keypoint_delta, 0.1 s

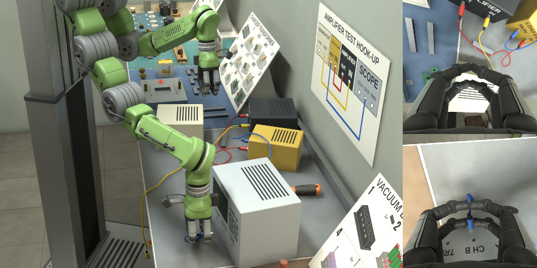R -10 981 1196, 0 100 0, -14 0 99, 0, tips 18 -5 129, 18 4 129, -18 11 129, -18 -11 129. L 28 858 1828, 5 98 -17, 29 -18 -94, 0, tips 18 7 143, 18 -4 144, -18 -5 143, -18 6 143. Base. Camera 1014, 0 49 87, 100 0 0

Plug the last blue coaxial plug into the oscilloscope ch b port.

R500501500501499500500499500t500515487i500475480m500475482r500526481 L500500500502499495499501503t500504501i500496502m500496502r500505501 B500500500
